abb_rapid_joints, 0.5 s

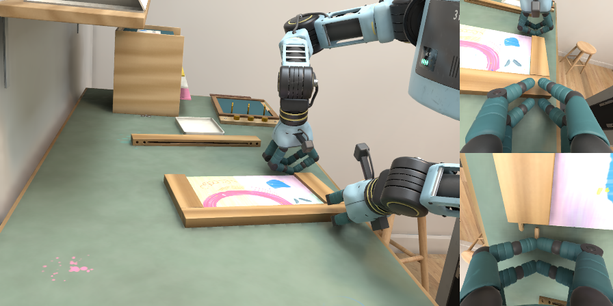R joints 69 49 -97 123 -110 93 -113, 317 -188 -1, -14 -22 -97, 97 16 -17, 0, tips 19 -5 109, 19 7 109, -19 5 108, -19 -5 108. L joints 9 71 -53 131 -80 31 -145, 280 70 29, 3 -84 -54, -97 -14 18, 4, tips 19 10 131, 19 -10 131, -19 -10 131, -19 10 131. Torso joints 672. Base. Camera 641 898 396, -16 -94 -31, -99 13 10
T_ROB_R: MoveAbsJ [68.9,48.8,-97.4,123.2,-110.0,92.6,-112.8], vmax, fine, tool0;
T_ROB_R: g_MoveTo 0.0;
T_ROB_R: Set_thumb [18.6,-5.5,108.6];
T_ROB_R: Set_index [18.6,6.9,109.3];
T_ROB_R: Set_middle [-18.6,4.9,107.9];
T_ROB_R: Set_ring [-18.6,-5.4,107.8];
T_ROB_L: MoveAbsJ [9.1,70.9,-53.2,130.7,-80.4,31.4,-144.8], vmax, fine, tool0;
T_ROB_L: g_MoveTo 3.8;
T_ROB_L: Set_thumb [18.7,9.9,131.2];
T_ROB_L: Set_index [18.6,-10.1,130.9];
T_ROB_L: Set_middle [-18.6,-10.2,131.0];
T_ROB_L: Set_ring [-18.6,10.2,130.6];
Set_torso [672.2];
Set_base [0.0,0.0,0.0];

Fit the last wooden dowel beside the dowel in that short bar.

T_ROB_R: MoveAbsJ [69.5,48.2,-97.2,123.8,-109.5,93.4,-113.7], vmax, fine, tool0;
T_ROB_R: Set_thumb [18.6,2.4,102.7];
T_ROB_R: Set_index [18.6,-7.1,97.3];
T_ROB_R: Set_middle [-18.6,-6.0,98.9];
T_ROB_R: Set_ring [-18.6,5.5,98.8];
T_ROB_L: g_MoveTo 3.6;
T_ROB_L: Set_thumb [18.7,9.5,130.5];
T_ROB_L: Set_index [18.6,-9.9,130.5];
T_ROB_L: Set_middle [-18.6,-11.5,132.0];
T_ROB_L: Set_ring [-18.6,10.3,130.5];
Set_base [0.0,-0.1,0.0];
